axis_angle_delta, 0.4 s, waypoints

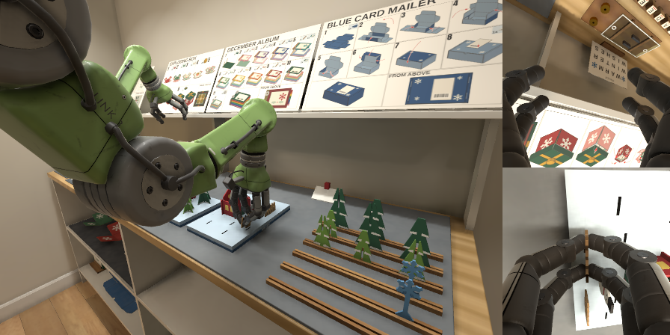R 450 -92 60, 0 14 -99, -1 99 14, 0, tips 19 -5 145, 18 7 146, -18 6 146, -18 -6 146. L 609 424 305, 59 25 -77, -52 84 -12, 85, tips 18 50 147, 18 -51 146, -18 -51 146, -18 51 146. Base. Camera 36 -446 348, 75 61 -27, 62 -78 -5

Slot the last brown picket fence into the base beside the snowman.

right position: 0.0 -0.1 -0.6; rotation: -0.31 -0.73 0.61 0.2; thumb: 0.0 2.8 -2.0; index: 0.0 -4.3 -3.4; middle: 0.0 -4.2 -3.3; ring: 0.0 4.2 -3.3
left position: 0.0 -0.1 0.0; rotation: 0.29 0.35 -0.89 0.1; gripper: 8.5; thumb: 0.0 -0.1 0.0; index: 0.0 0.0 0.0; middle: 0.0 0.0 0.0; ring: 0.0 0.0 0.0
base: 0.0 0.0 0.0
